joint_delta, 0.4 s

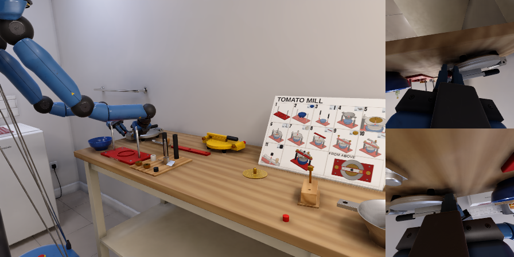R joints 10 26 59 45 -90 83, 592 -145 40, 5 70 -71, -100 7 0, 0. L joints -8 22 65 47 -70 76, 600 -16 41, 19 -72 -67, 94 -6 34, 15. Torso joints 767. Base. Camera -222 -1416 403, 69 69 -22, 70 -71 -5

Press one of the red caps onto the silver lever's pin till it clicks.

R495500500500504503500 L482504494498514511485 B500500500
